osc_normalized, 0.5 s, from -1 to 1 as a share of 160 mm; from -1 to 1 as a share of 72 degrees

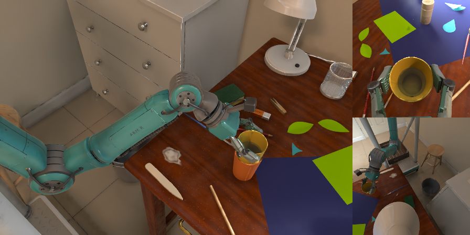R 814 -437 889, 37 -70 -61, -89 -46 0, 71. Camera 352 -590 1534, 47 43 -77, 68 -74 0

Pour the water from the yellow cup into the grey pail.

[0.003, 0.013, 0.357, 0.000, 0.000, 0.007, -0.38]
